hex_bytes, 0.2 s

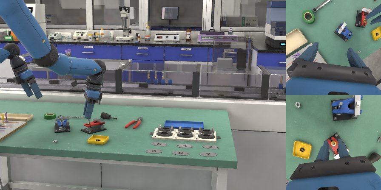R -254 489 1730, -23 97 -1, -29 -6 95, 31. L -504 403 1764, 35 92 17, 62 -10 -78, 94. Camera 572, 0 22 97, 100 -1 0

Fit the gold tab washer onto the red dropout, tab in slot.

81E8176D0800800800424800800800800800800000
